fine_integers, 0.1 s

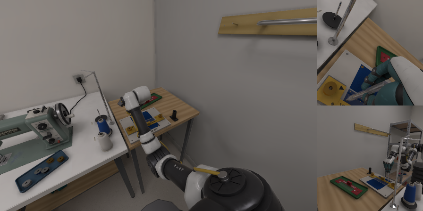R 572 -260 122, 0 0 -100, 100 -9 0, 2, tips 14 39 124, 25 55 125, 6 55 125, -10 43 56, -22 42 51. Base. Head -38 35. Camera 63 -57 567, 65 -50 -58, -61 -79 0
57187,-26002,12187,-23124,-21232,-31,160,1415,3869,12366,2462,5519,12473,588,5539,12540,-988,4311,5609,-2195,4154,5069,0,0,0,-6568,6094

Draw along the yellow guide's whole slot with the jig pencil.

57364,-26031,12106,-23140,-21217,-45,0,1552,5334,11827,2163,4766,12237,596,4806,12139,-1004,4292,5596,-2164,4154,5061,-5,13,3,-6562,6096
